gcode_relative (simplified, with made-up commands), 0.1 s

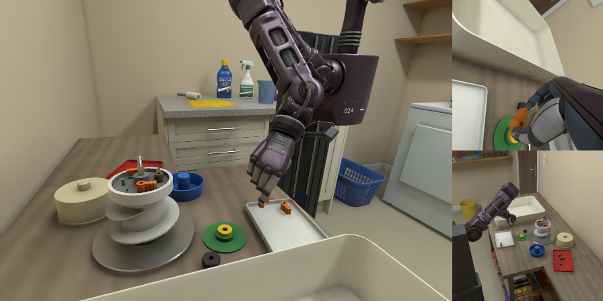R 328 -484 913, -19 -15 -97, 64 -76 -1, 17, tips 13 18 105, 13 59 105, 6 37 54, -9 34 49, -18 34 44. Base. Camera 645 -721 1139, -85 41 -34, 42 91 4

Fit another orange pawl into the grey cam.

G91 G1 X-8.4 Y-19.3 Z10.6 A0.1 B0.3 C3.3 S2.6
